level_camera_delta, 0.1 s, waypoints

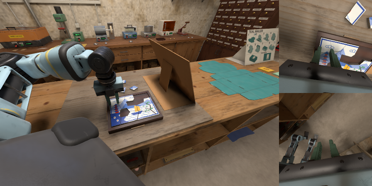R 346 284 -14, 0 100 0, 99 0 -14, 25. L -126 330 313, -1 100 3, 96 0 30, 27. Base. Head 38 41. Camera 387, 0 66 75, 100 0 0

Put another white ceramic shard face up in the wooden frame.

R500499500499500500500 L507484512501521501523 B500500500 E499500
